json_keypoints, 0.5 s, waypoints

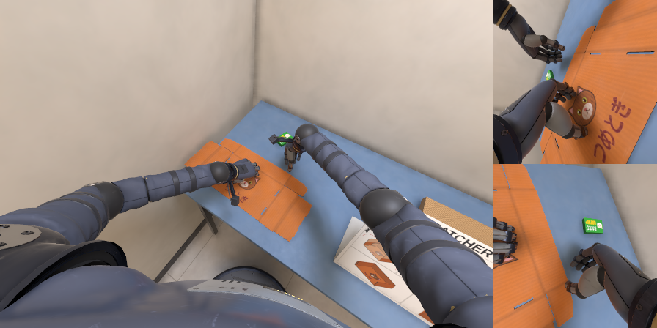R 600 -63 52, -35 -7 -93, 92 19 -36, 32, tips 15 23 125, 21 70 126, 4 70 125, -12 71 122, -28 73 109. L 520 105 19, 26 14 -96, -59 81 -4, 71, tips 14 -4 125, 21 -91 126, 4 -90 125, -12 -91 122, -27 -93 108. Base. Head 12 57. Camera 114 12 771, 53 11 -84, 21 -98 0
{"right": {"points": [641.4, -54.7, 164.3, 575.9, -67.9, 61.3, 623.2, -58.0, 42.9], "thumb": [15.1, 23.5, 124.6], "index": [21.2, 70.1, 125.6], "middle": [4.1, 70.2, 125.2], "ring": [-12.4, 70.8, 121.8], "little": [-27.6, 72.6, 109.2]}, "left": {"points": [489.1, 87.7, 133.2, 493.2, 141.8, 16.8, 546.8, 68.0, 20.2], "thumb": [13.6, -4.4, 124.5], "index": [21.0, -90.9, 125.8], "middle": [4.0, -90.3, 125.3], "ring": [-12.5, -91.3, 121.6], "little": [-27.5, -92.8, 107.9]}, "base": [0.0, 0.0, 0.000], "head": [0.209, 1.000]}

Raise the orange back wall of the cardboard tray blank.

{"right": {"points": [642.3, -41.7, 130.4, 575.4, -58.5, 28.8, 622.3, -47.1, 9.4], "thumb": [15.2, 22.8, 124.6], "index": [21.2, 69.9, 126.0], "middle": [4.1, 70.7, 125.4], "ring": [-12.5, 70.7, 121.8], "little": [-27.5, 72.6, 109.2]}, "left": {"points": [487.4, 97.6, 108.8, 490.1, 152.6, -8.5, 547.2, 73.9, -3.6], "thumb": [20.6, 1.6, 124.5], "index": [20.9, -90.8, 125.8], "middle": [4.0, -90.5, 125.3], "ring": [-12.5, -90.7, 121.6], "little": [-27.1, -93.1, 107.9]}}
